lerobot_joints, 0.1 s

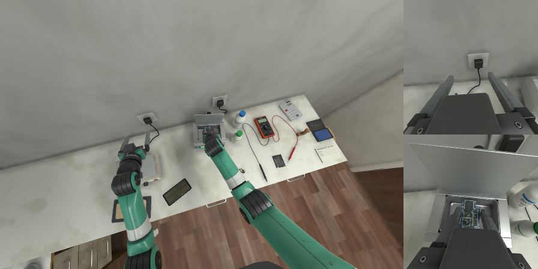R joints -14 26 60 -20 -53 34, 527 -134 970, 60 -13 -79, -22 -98 0, 46. L joints 0 13 100 0 -55 0, 535 200 1110, 84 0 -54, 0 -100 0, 80. Torso joints 555. Base. Camera 254 -15 1686, 35 -10 -93, -27 -96 0
{"right_j1.pos": -14.3, "right_j2.pos": 26.0, "right_j3.pos": 59.9, "right_j4.pos": -20.2, "right_j5.pos": -53.1, "right_j6.pos": 34.2, "right_grip.pos": 57, "left_j1.pos": 0.0, "left_j2.pos": 12.8, "left_j3.pos": 99.6, "left_j4.pos": 0.0, "left_j5.pos": -55.0, "left_j6.pos": 0.0, "left_grip.pos": 100, "t1.pos": 554.8, "forward.pos": 0.0, "left.pos": 0.0, "turn_left.pos": 0.0}

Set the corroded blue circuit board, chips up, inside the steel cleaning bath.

{"right_j1.pos": -13.0, "right_j2.pos": 32.3, "right_j3.pos": 44.4, "right_j4.pos": -17.7, "right_j5.pos": -48.4, "right_j6.pos": 33.8, "right_grip.pos": 43, "left_j1.pos": 0.0, "left_j2.pos": 12.8, "left_j3.pos": 99.6, "left_j4.pos": 0.0, "left_j5.pos": -55.0, "left_j6.pos": 0.0, "left_grip.pos": 100, "t1.pos": 554.8, "forward.pos": -0.2, "left.pos": -0.1, "turn_left.pos": 0.0}
